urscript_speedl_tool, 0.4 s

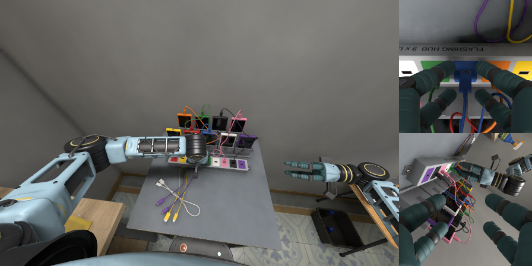R 350 471 236, -96 21 21, -29 -78 -55, 41, tips 19 -29 131, 19 29 131, -19 29 131, -19 -29 131. L -4 554 326, 3 94 34, -99 -1 12, 20, tips 19 18 131, 19 -18 131, -19 -19 131, -19 19 131. Base. Camera 621, 0 75 67, 100 0 0

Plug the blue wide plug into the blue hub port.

speedl(in_tool([0.000, 0.000, 0.000, 0.00, 0.00, 0.00]), a=5) # right
rq_move(161) # right
set_thumb([0.000, 0.000, 0.000]) # right
set_index([0.000, 0.000, 0.000]) # right
set_middle([0.000, 0.000, 0.000]) # right
set_ring([0.000, 0.000, 0.000]) # right
speedl(in_tool([0.000, 0.000, -0.001, 0.00, 0.00, 0.00]), a=5) # left
rq_move(216) # left
set_thumb([0.000, -0.008, 0.000]) # left
set_index([0.000, 0.008, 0.000]) # left
set_middle([0.000, 0.042, -0.013]) # left
set_ring([0.000, -0.045, -0.011]) # left
set_base([0.000, 0.000, 0.000])
